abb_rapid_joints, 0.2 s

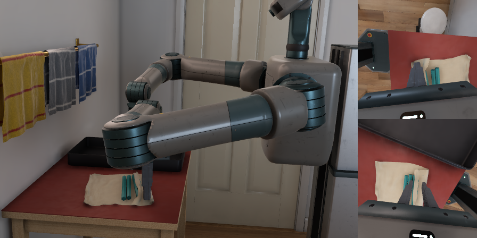R joints 93 27 -101 110 89 -80 -21, 543 -81 58, 0 0 -100, -97 -24 0, 31. L joints 81 31 -91 122 80 -89 16, 477 95 30, 0 0 -100, 97 24 0, 0. Torso joints 625. Base. Camera 272 1220 539, 10 -97 -23, -99 -11 3
T_ROB_R: MoveAbsJ [93.3,27.0,-101.0,110.2,89.4,-80.1,-20.7], vmax, fine, tool0;
T_ROB_R: g_MoveTo 31.0;
T_ROB_L: MoveAbsJ [81.2,30.8,-91.2,122.2,80.4,-89.4,15.5], vmax, fine, tool0;
T_ROB_L: g_MoveTo 0.0;
Set_torso [625.4];
Set_base [0.0,0.0,0.0];

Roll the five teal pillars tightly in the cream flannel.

T_ROB_L: MoveAbsJ [80.9,31.0,-91.4,122.2,80.1,-89.2,15.3], vmax, fine, tool0;
